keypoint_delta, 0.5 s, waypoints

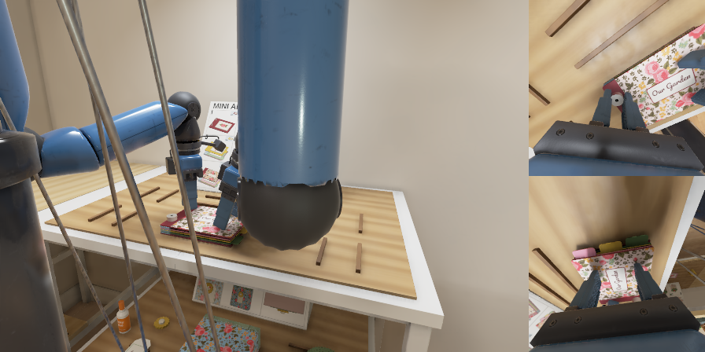R -77 272 609, -32 94 11, -31 0 -95, 60. L -179 270 683, 0 100 0, 46 0 -89, 22. Base. Camera 316, 0 28 96, 100 -1 0

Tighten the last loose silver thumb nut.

R500502500502501503499500495 L499500501458501509543501491
